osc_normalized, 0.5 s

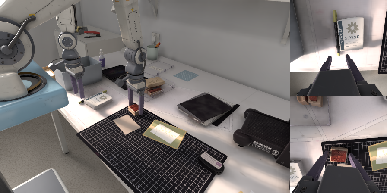R 669 -161 22, 0 0 -100, -11 -99 0, 66. L 517 61 55, 0 0 -100, 6 -100 0, 45. Camera 245 -653 484, 59 61 -53, 73 -69 3

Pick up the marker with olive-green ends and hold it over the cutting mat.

[-0.009, -0.028, 0.241, 0.000, 0.001, 0.069, -0.65, 0.000, 0.000, 0.000, 0.000, 0.000, 0.000, -0.12]
